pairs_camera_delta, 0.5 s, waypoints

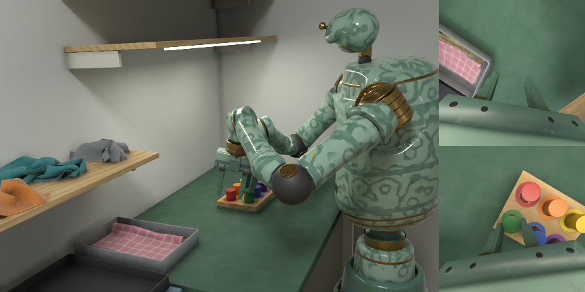R 104 144 1494, -20 97 17, -25 -21 95, 34. L 31 133 1248, -15 95 26, 98 18 -8, 51. Base. Camera 579, -5 -97 -24

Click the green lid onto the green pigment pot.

R: position x=+1 y=+7 z=+2 grip=-34 | L: position x=+0 y=+0 z=+0 | base forward=+0 left=+0 turn_left=+0.0
